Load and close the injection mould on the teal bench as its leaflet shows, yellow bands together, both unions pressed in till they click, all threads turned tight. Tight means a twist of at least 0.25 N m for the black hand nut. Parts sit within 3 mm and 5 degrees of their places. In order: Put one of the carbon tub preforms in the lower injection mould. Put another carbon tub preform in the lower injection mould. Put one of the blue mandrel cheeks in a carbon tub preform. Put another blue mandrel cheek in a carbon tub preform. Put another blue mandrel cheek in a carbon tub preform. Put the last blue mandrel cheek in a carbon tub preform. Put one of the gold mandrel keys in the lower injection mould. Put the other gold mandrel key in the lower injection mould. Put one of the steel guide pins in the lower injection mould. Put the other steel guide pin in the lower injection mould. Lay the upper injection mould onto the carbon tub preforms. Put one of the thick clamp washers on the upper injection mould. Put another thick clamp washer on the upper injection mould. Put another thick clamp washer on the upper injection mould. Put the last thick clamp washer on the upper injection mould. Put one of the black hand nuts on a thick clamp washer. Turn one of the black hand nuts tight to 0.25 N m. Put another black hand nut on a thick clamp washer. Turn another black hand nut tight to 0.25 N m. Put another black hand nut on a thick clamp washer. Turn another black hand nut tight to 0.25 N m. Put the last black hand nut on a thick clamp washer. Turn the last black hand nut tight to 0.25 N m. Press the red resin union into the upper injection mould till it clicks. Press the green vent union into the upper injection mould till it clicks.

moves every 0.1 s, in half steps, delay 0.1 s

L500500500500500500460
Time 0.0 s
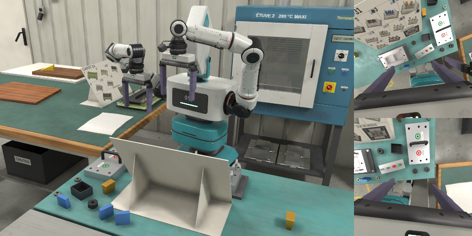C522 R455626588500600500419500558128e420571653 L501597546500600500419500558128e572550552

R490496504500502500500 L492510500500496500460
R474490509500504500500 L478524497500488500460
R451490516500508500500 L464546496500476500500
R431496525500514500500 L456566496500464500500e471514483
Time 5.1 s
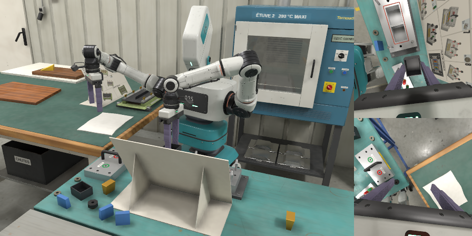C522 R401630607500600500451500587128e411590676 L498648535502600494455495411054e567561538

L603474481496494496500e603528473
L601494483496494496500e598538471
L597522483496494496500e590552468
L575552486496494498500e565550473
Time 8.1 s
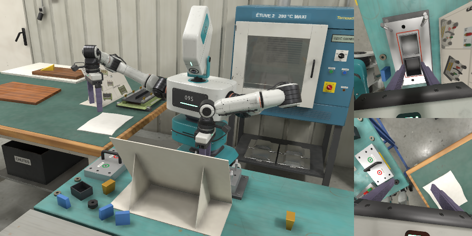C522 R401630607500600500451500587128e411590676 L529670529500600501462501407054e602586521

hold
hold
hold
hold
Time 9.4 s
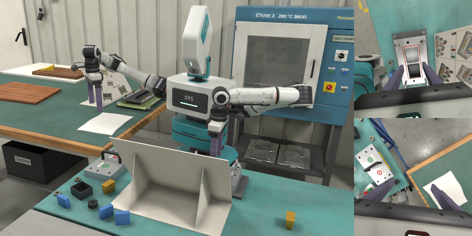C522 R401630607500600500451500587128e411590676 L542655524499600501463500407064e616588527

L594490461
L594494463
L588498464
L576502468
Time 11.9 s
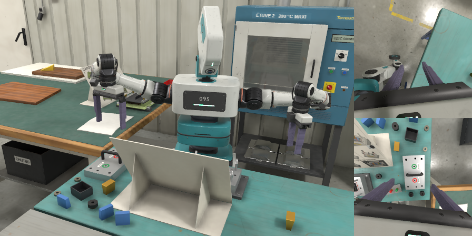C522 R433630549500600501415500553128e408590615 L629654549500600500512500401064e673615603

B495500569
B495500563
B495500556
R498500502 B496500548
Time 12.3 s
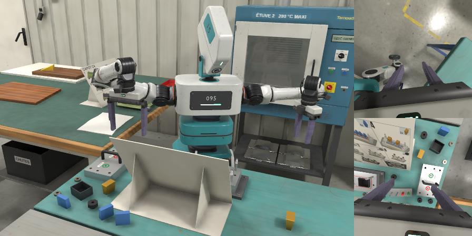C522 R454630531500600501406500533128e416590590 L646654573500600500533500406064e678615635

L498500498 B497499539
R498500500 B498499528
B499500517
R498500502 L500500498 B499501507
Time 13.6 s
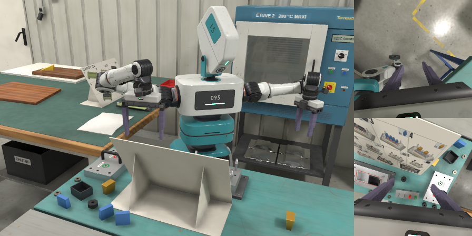C522 R467630523500600500403500523128e423591576 L654654589500600500545500411064e677614655

R416508508500542500500
R404514505500554500500e470526537
R400518499500564502461e474516541
R402518489500570502500e483514527
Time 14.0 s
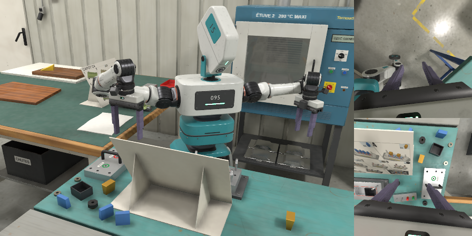C522 R450631525501600500414501551088e416597583 L654654589500600500545500411064e677614655

R407520477502570502500
R414520464502572502500
R420520452500572502500
R429520444500572502500
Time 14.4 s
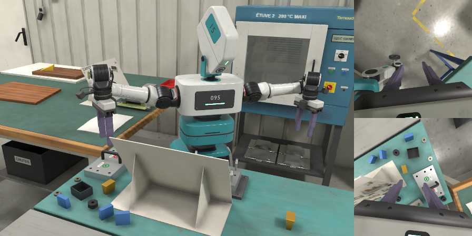C522 R430635520501600501452500588071e414599586 L654654589500600500545500411064e677614655

R435526439500572502500
R443544439498572504500
R451562446498572504500
R464580460498568502500e505528474
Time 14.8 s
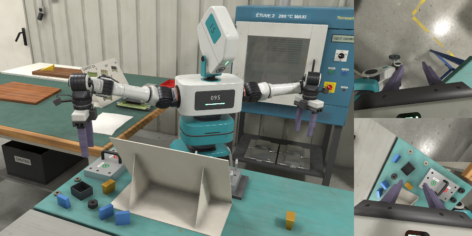C522 R415641508501600501505499600071e419596579 L654654589500600500545500411064e677614655

R477592471498562502500
R487594483498554502500
R494584492498542500500
R500564496498528500500
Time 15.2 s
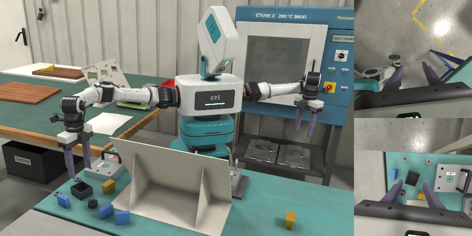C522 R409660502500600501550499586071e419603575 L654654589500600500545500411064e677614655

R500542498498516500500
R500520500
R500506500500502500500
hold
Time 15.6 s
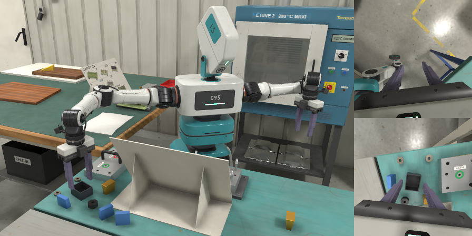C522 R409670502500600500562500578071e418606576 L654654589500600500545500411064e677614655

hold
R500514500
R500526498e496520504
R500526500
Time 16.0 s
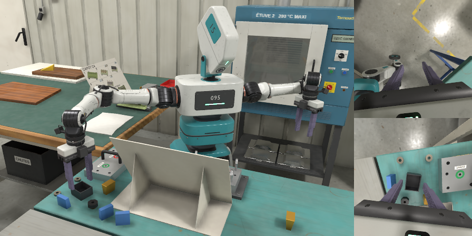C522 R409671502500600500563500578071e418606576 L654654589500600500545500411064e677614655

R498520500
R500510500
hold
hold
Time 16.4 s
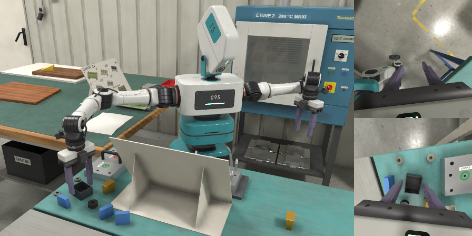C522 R409676501500600501563499578071e417609576 L654654589500600500545500411064e677614655

R500500500498500500476
hold
hold
hold
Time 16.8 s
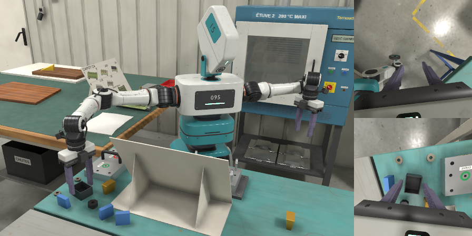C522 R409676502500600500563500578071e417609576 L654654589500600500545500411064e677614655

hold
hold
R500498500500500500492
R500484500
R500466500
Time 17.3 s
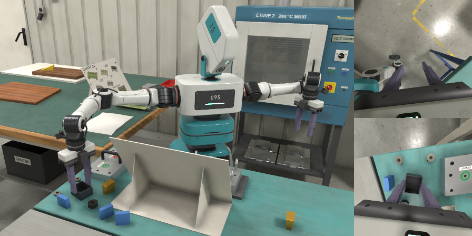C522 R409676502500600500563500578054e417609576 L654654589500600500545500411064e677614655

R500444500500498502500
R502426502
R514408507500498502500
R523402515500496502500
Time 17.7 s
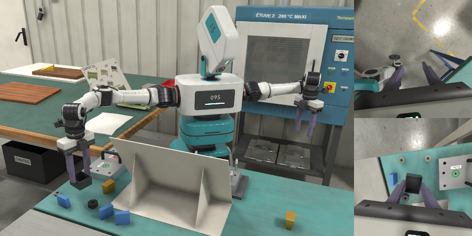C522 R409662502499600499562501579054e417607576 L654654589500600500545500411064e677614655

R543410530
R562426543502496502500
R577452554502494502500
R587474558502494500500
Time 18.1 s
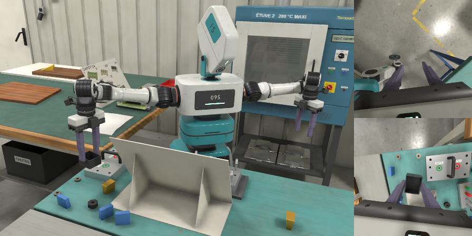C522 R420644509497600498559503581054e416603579 L654654589500600500545500411064e677614655

R591490561502494500500
R593498563502494500500
R595502563500494500500e493504514
R595502559500494500500e498496508
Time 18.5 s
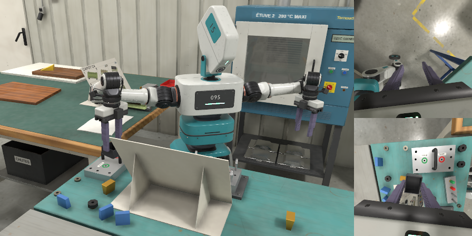C522 R440641522495600498555505583054e413606584 L654654589500600501545500411064e677614655

R600502553502494498500e506486494
R604502547502494498500e513476485
R606502539502494500500
R609502531502494500500
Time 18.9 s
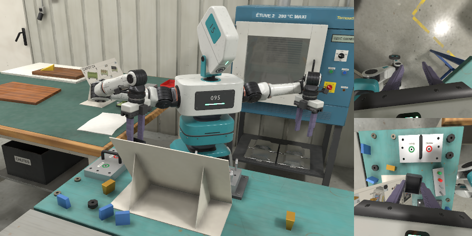C522 R461641533494600497551506586054e414603584 L654654589500600500545500411064e677614655

R613502522502494500500
R613502514500494500500e554442453
R614502506500494500500e565440449
R614502498500494500500e577444446
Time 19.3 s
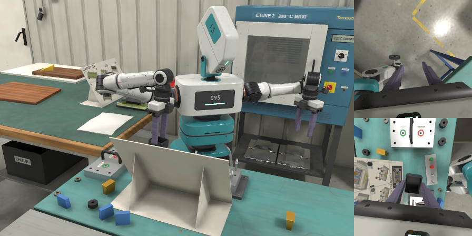C522 R485641537492600496547507588054e423592574 L654654589500600501545500411064e677614655

R615502488500494500500e587452444
R613502480500494500500e593460448
R613502474500494498500e597468451
R612502471500494498500e600476455
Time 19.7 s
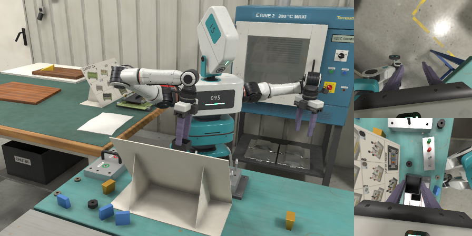C522 R509641533490599496543508590054e442581563 L654654589500600500545500411064e677614655

R610506469500494500500e604482461
R610512469500494500500
R608526471500496500500
R599542473498496500500
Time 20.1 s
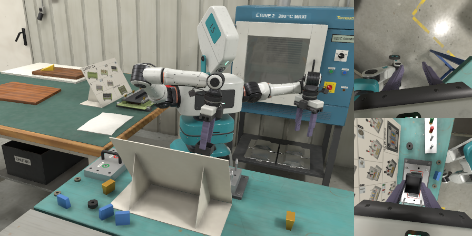C522 R532642527489599496539508592054e465577554 L654654589500600500545500411064e677614655

R577562478
R553576485500498498500
R528568491500498498500
R510550496
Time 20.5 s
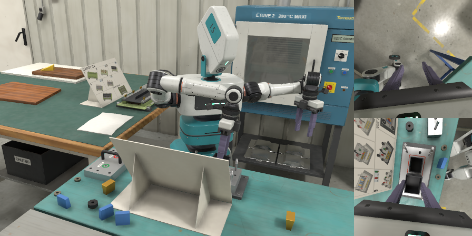C522 R546656523488599496538509592054e482582548 L654654589500600500545500411064e677614655

R502526500
hold
hold
hold
R500508500
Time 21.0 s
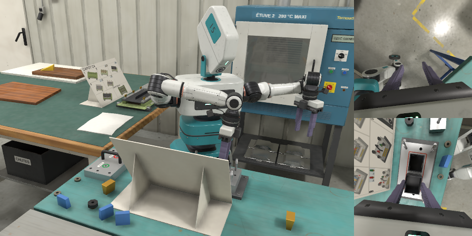C522 R547661523489599495537509592054e482585546 L654654589500600500545500411064e677614655

R500514500
R504512500
R506506500
R504504502
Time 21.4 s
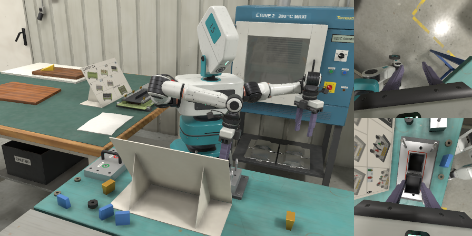C522 R547663523489599495537509592054e483586546 L654654589500600500545500411064e677614655

R500508500500500496500
R496514498505500486500
R494518498509500476500e446518495
R496520498507500482500
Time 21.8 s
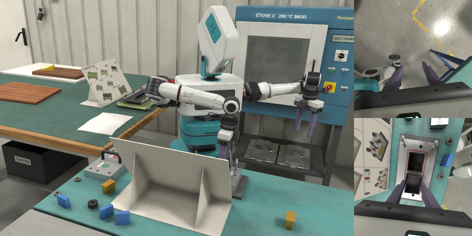C522 R547665523495600497538504593054e480587545 L654654589500600500545500411064e677614655

R498520498
R500520500
R500516500
R500508500
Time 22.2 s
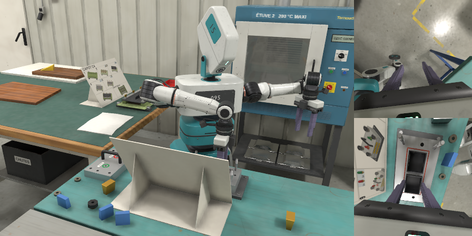C522 R546669522500600500538500593054e475590545 L654654589500600500545500411064e677614655

hold
hold
R500500500500500500510
hold
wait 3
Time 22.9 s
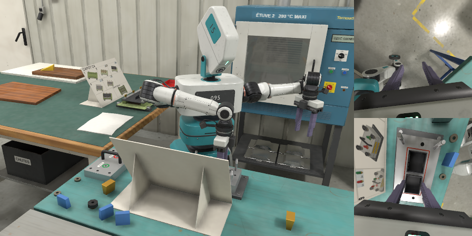C522 R546670522501600500538500593054e475591544 L654654589500600500545500411064e677614655

hold
R500492500
R500478500500496500500
R495468514500484500500
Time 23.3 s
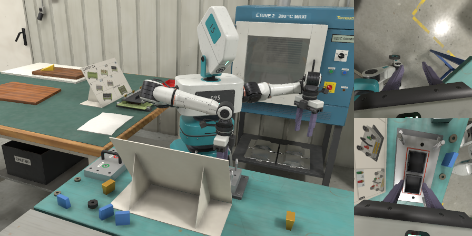C522 R546669522501600500537500593064e475590545 L654654589500600500545500411064e677614655

R488468535500466500500
R481476553500448500500
R477490561500434500500
R477500565502426502500e472500505
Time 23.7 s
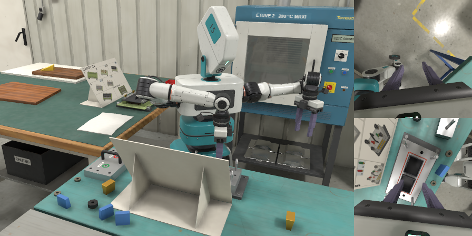C522 R544663531501600499508501600064e471588546 L654654589500600500545500411064e677614655

R479506563502424502500e476502503
R481508561500424502500e478506503
R479510561500424500500e476510503
R479510561502428502500
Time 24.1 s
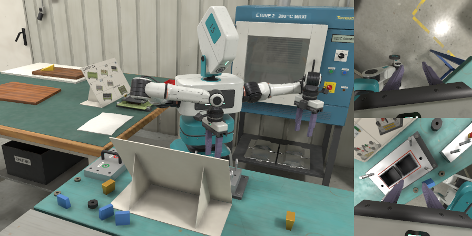C522 R539664545500600499452501588064e465589547 L654654589500600501545500411064e677614655

R479514563502434502500
R481518555502446502500
R486520541502462500500
R491516526502478500500
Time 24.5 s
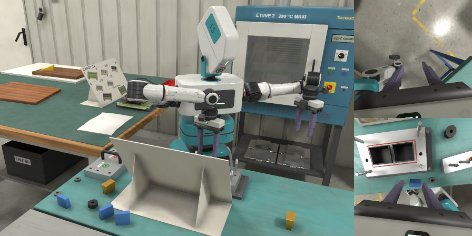C522 R535667557500600499418501557064e461591547 L654654589500600500545500411064e677614655

hold
R500502502
hold
R500500500500500500500
R500508498
